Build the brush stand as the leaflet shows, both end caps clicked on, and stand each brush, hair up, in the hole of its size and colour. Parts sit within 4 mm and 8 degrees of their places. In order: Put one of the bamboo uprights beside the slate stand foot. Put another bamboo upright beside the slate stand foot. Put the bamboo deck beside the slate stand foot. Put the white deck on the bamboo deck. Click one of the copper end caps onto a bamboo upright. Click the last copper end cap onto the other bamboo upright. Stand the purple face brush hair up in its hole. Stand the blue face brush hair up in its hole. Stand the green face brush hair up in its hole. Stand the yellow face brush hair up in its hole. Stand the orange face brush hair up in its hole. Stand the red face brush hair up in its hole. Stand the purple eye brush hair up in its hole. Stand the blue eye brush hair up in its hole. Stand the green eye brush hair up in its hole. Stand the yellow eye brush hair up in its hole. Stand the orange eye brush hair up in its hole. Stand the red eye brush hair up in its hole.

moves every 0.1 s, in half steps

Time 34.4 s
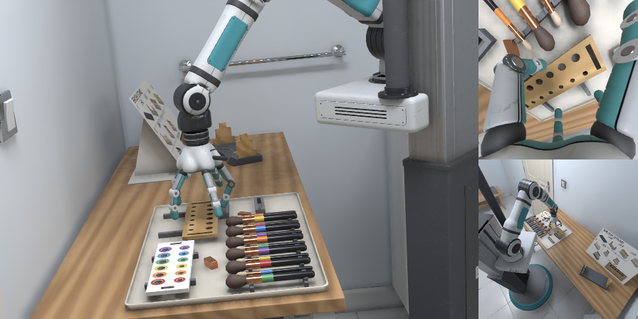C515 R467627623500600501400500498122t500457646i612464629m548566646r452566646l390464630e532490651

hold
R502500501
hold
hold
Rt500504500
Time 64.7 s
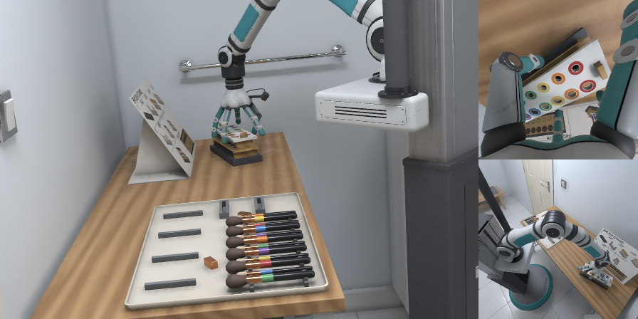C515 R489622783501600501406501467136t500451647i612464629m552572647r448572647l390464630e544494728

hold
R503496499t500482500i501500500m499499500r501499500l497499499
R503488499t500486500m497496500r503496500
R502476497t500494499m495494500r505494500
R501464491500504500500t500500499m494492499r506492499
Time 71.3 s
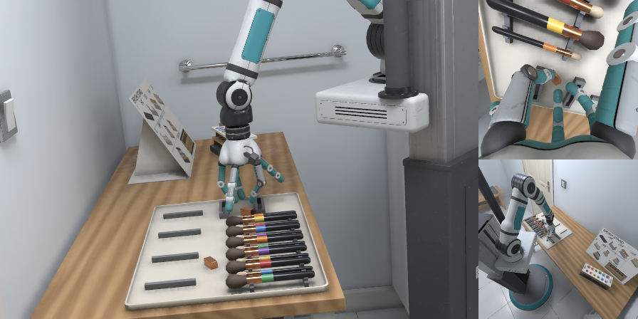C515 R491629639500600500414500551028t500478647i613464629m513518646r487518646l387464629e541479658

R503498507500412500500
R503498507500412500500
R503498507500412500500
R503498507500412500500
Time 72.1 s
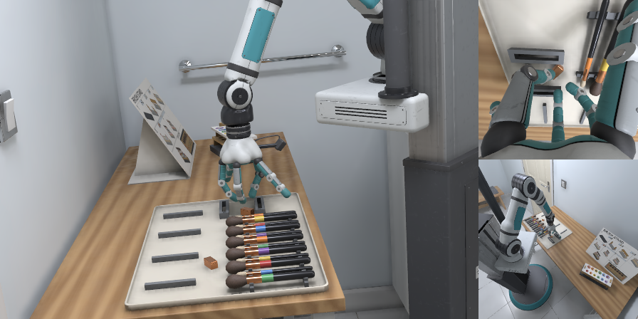C515 R491629641500600500428500431028t500478647i613464629m513518646r487518646l387464629e541479659

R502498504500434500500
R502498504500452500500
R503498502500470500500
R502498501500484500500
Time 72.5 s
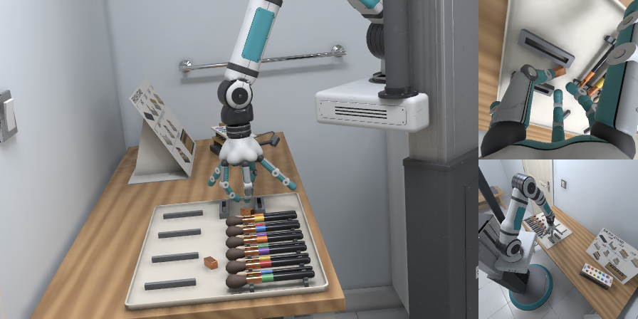C515 R491629642500600500457500410028t500478647i613464629m513518646r487518646l387464629e541479659

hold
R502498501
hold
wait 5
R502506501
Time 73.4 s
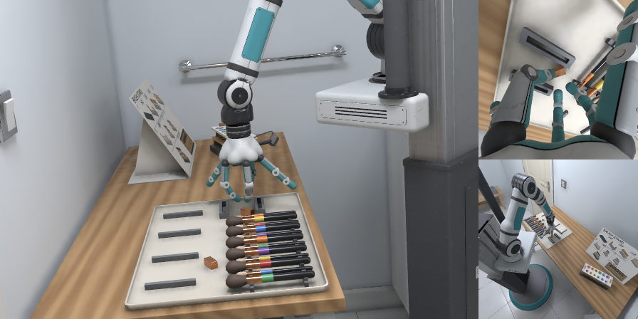C515 R491629642500600500461500408028t500478647i613464629m513518646r487518646l387464629e541479659

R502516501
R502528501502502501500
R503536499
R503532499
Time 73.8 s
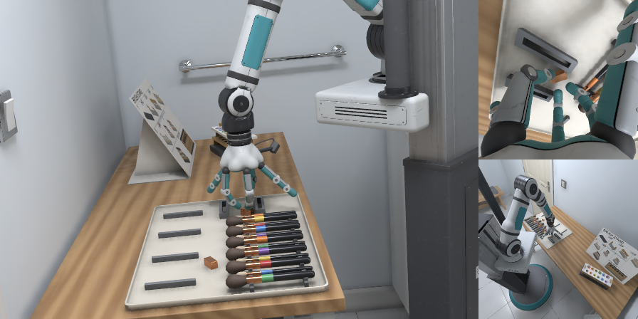C515 R491635642500600500460500408028t500478647i613464629m513518646r487518646l387464629e537482658

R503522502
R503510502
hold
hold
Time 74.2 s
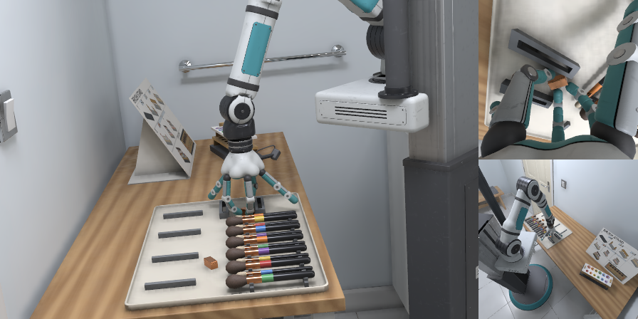C515 R491638642500600500460500408028t500478647i613464629m513518646r487518646l387464629e535484657

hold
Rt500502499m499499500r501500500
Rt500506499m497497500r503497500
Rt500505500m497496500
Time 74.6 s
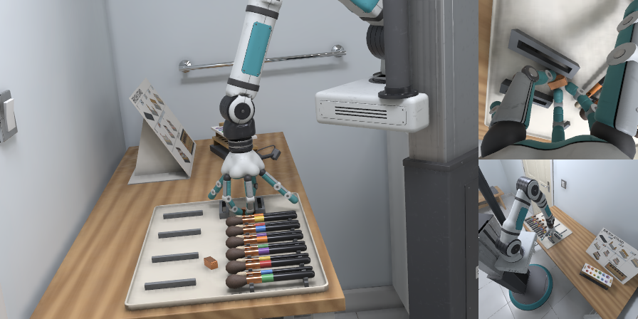C515 R491638642500600500460500408025t500480646i613464629m512517646r488517646l387464629e535484657

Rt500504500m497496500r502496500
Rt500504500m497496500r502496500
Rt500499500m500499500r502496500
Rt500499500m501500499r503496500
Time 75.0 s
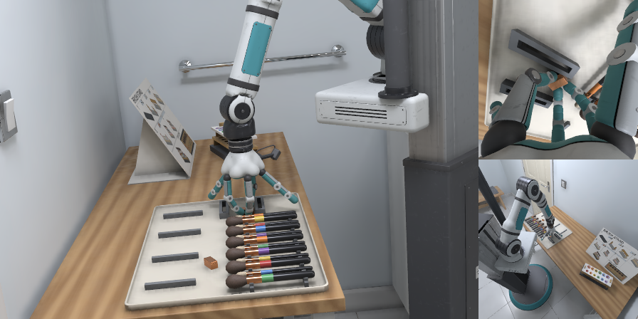C515 R491638642500600500460500408018t500483647i613464629m510514647r491513647l387464629e535484657

Rt500507497m496494497r503496498
Rt500521487i497500502m489484489r509488490l503501502
Rt500531477i494501505m483477481r515479481l506501505
R502496501t500533473i494502505m483475478r515476478l506502505
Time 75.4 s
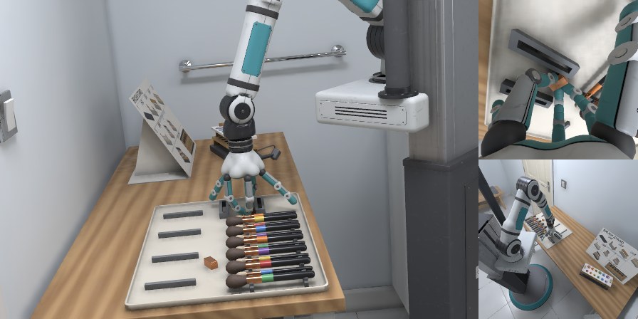C515 R491638642500600500460500408011t500486645i609464633m507512645r494511645l391465633e535484657

R502490501t500532475i494502505m485475480r514476480l506502505
R501480503i494502505l506502505
R499468509500502500500i494502505r513476480l506502505
R496460519500508500500i494502504l506502504
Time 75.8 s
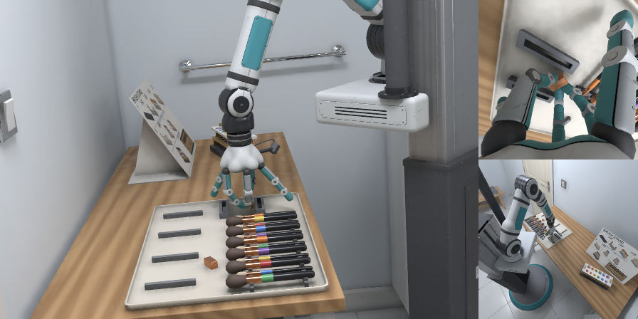C515 R491633643500600500459500409011t500486645i602467638m506512645r494511645l398467638e538482658

R489458541500516500500i495502504m486475479l506502504
R482460565500526500500
R476470588500534500500i497501502m487475479r512476480l505502503
R471480606500542500500i500500499
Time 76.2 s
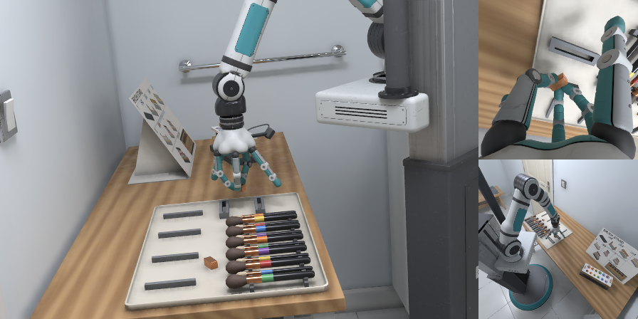C515 R486626658500600500441500419011t500486645i597469642m506511645r494511645l404469642e541477667

R471484616500544500500
R473484617500546500500i499500501m488474480r512475481l503501501
R477484618502546501500i494502503r511475481
R479486619502544501500i495502503l503501501
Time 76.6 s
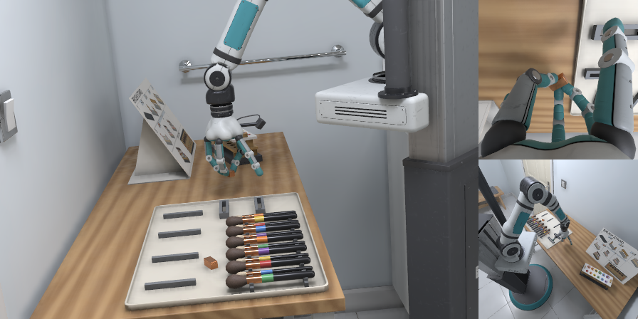C515 R480623684500600500417500444011t500486645i594469643m507511645r493511645l408470644e540477680

R479484619502544501500i499500500l503501501
R481484618501546498500i498501501
R484486618501546498500
R486486619502544501500
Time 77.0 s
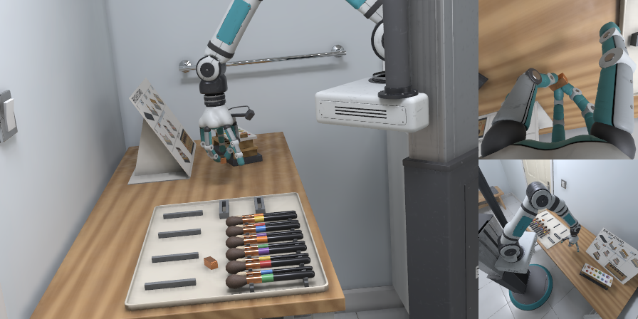C515 R475620709501600499403500475011t500486645i592470644m507511645r493511645l411471645e539479692

R488484620502544501500i498500501m489473479r510475480
R490484620502544501500
R491484618502544501500
R493484619503544499500
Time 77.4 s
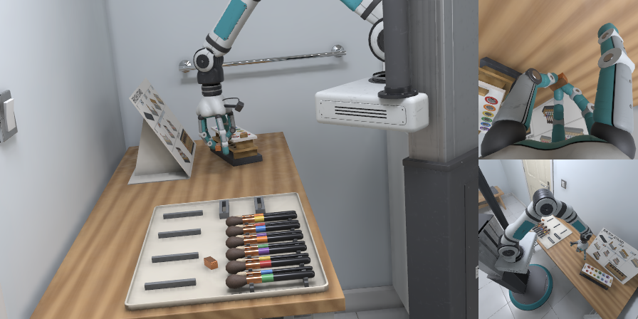C515 R472617735500600499400500508011t500486645i591470645m507511645r493511645l411471645e539483703

R495484620501544498500m489473480r509475481
R498486620500544500500
R500486619502544501500
R502484620502542501500
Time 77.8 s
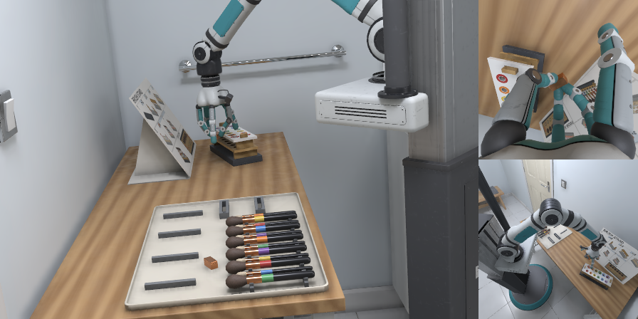C515 R471614761500600500408501540011t500486646i591470645m507511645r493510645l411471645e539489715

R503484619502542501500
R505486620502542501500m491473480r508475482
R506486621501542498500
R507486619500542500500
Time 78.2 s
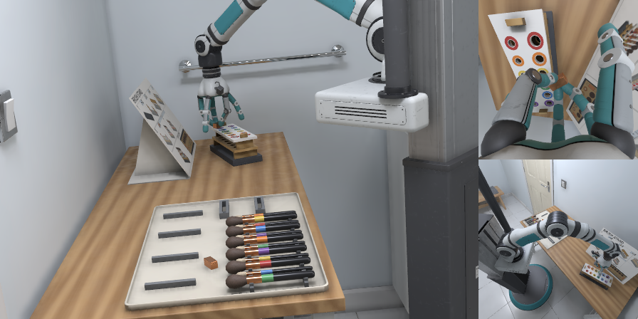C515 R471612787501600499425501566011t500486646i591470645m507511645r493510645l411471645e539499727

R510486616502542501500
R512486613502540501500
R511492600502534501500
R510498584502530501500
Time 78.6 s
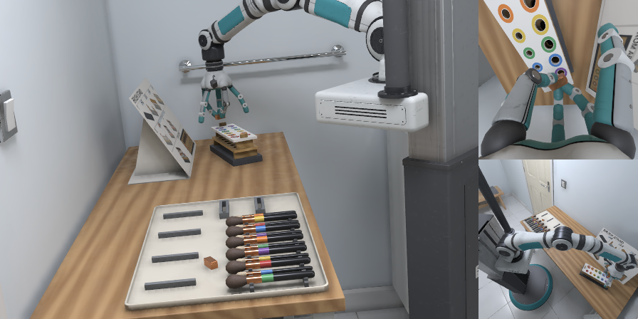C515 R473610810500600499446501584011t500486646i591470645m507511645r493510645l411471645e539513738

R508506562503522499500
R506512541503514499500t500532474m492473480r507475482
R504514519
R503512507
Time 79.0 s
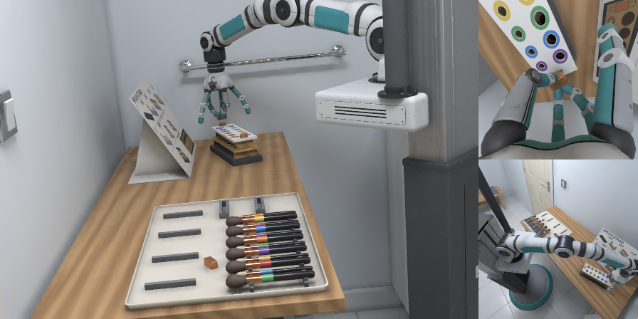C515 R474613818501600500454500589011t500485646i591470645m507511645r493510645l411471645e539525743

hold
hold
Rr506475483
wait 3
R502498497m493472480r506475483
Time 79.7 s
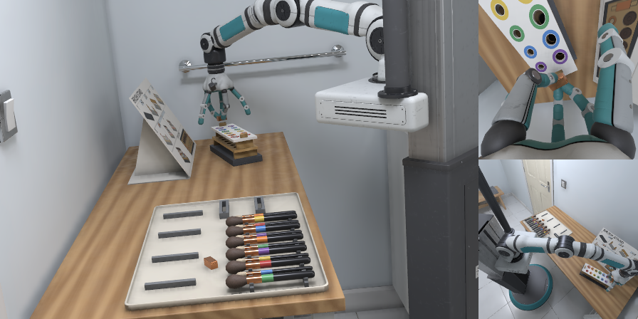C515 R474613818501600500454500589011t500485646i591470645m507511645r493510645l411471645e539526743

hold
hold
hold
Rm493472480r505475483
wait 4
R504496498499506502500m494472481r504475484
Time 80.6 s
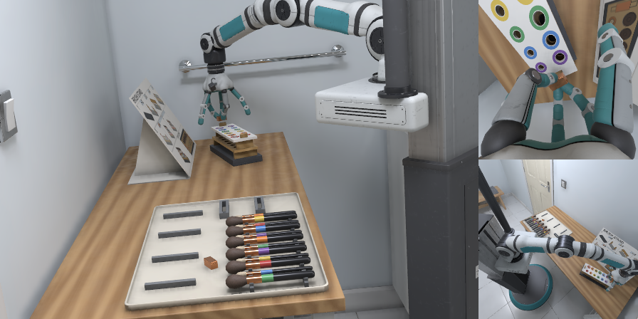C515 R474613818500600500455500589011t500485646i591470645m507511645r493510645l411471645e539525743

R506496499499516504500
R507498500500516507500
R506504499499510504500
R503508499
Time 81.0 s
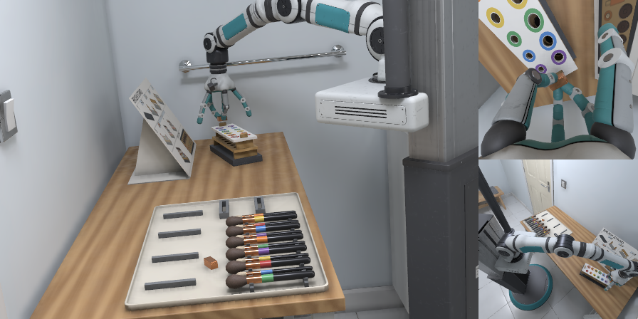C515 R474614818497600500463499593011t500485646i591470645m507511645r492510645l411471645e540523743

R500510500
R503508499
R504508498
R504508498m495472481r503475484
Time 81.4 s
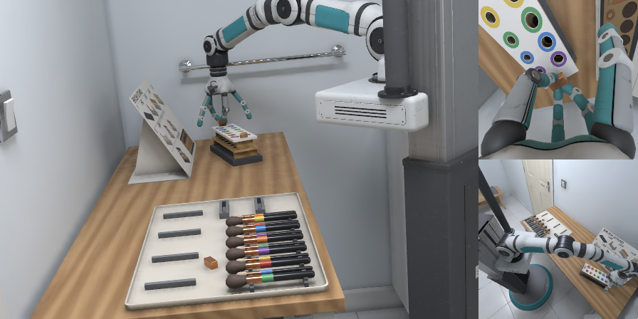C515 R474616818497600500463499593011t500485646i591470645m507511645r492510645l411471645e540524744

R503508499
R503506499
R503502499
hold
hold
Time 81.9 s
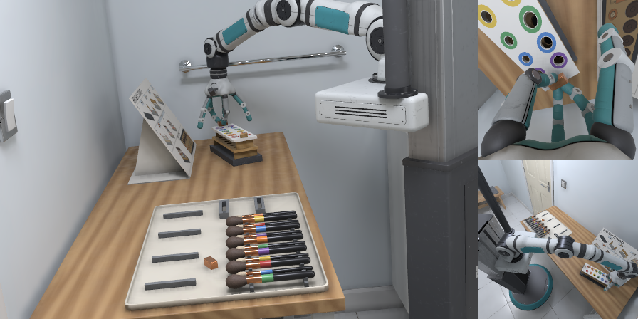C515 R474618818497600500463499593011t500485646i591470645m507511645r492510645l411471645e539525744

R501506498502498501500
R501514498503498502500
R504522498502498501500m496472481r502475485
R504530498
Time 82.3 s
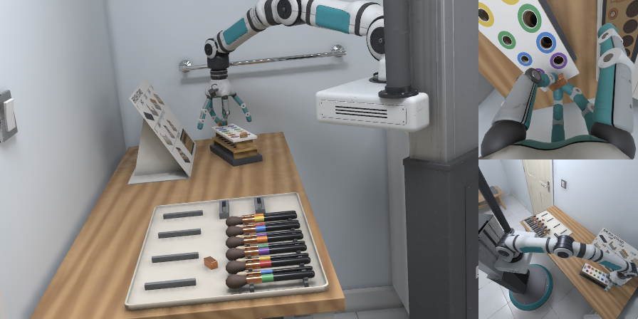C515 R474618818496600502462497592011t500485645i591470645m507511645r492510645l411471645e539525744

R504530498m484477479r516478479
R503526495
R503512495
R502500497
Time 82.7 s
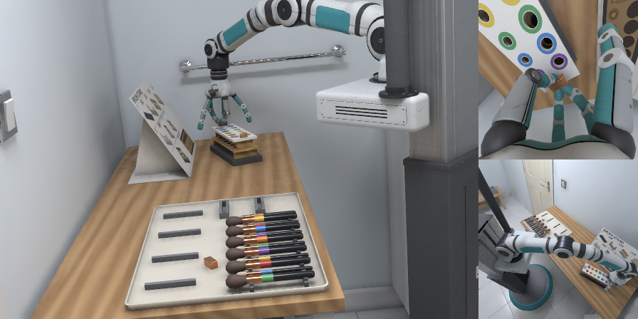C515 R474619818497600501462498592011t500486645i591470645m506512645r494511644l411471645e539525744

R504498498
R504498498
hold
hold
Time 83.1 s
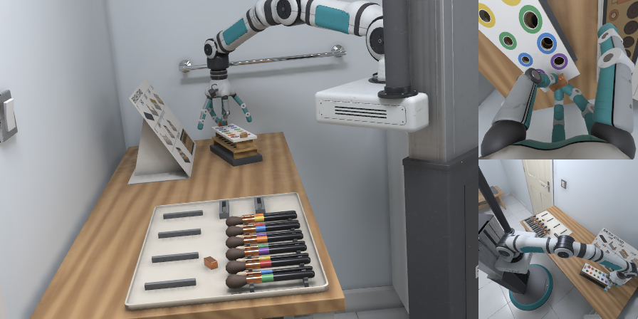C515 R474618818497600501462498592011t500486645i591470645m506512645r494511644l411471645e540524744

Rt500517489m492487491r508487491
Rt500501500m500499500r500499500
Rt500499500m500500499r500501500
Rm500500499
Rt500500499m500500499r500500499
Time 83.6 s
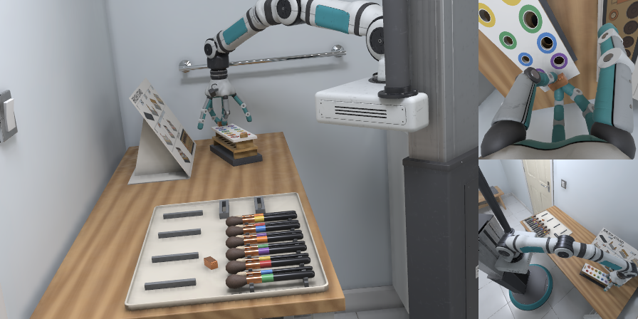C515 R474618818497600501462498592015t500484645i591470645m507514645r493513645l411471645e540524744

Rt500499499i501500499m500501499r499501499l498499499
Rt500495500i503499499m503504500r497504500l497499499
Rt500491501i512496493m506507501r494507501l487496493
Ri513496492m506505501l484495490
